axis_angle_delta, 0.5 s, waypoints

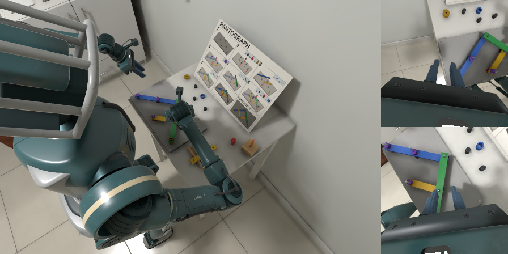R 364 85 84, 19 45 -87, 93 -36 2, 32. L 348 366 115, 45 -20 -87, -41 -91 0, 27. Base. Camera 119 -406 928, 26 43 -87, 82 -57 -4

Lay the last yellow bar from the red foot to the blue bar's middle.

right position: 0.4 -6.8 -1.0; rotation: -0.01 0.01 1.00 45.4
left position: 0.0 0.0 0.0
base: 0.0 0.0 0.0
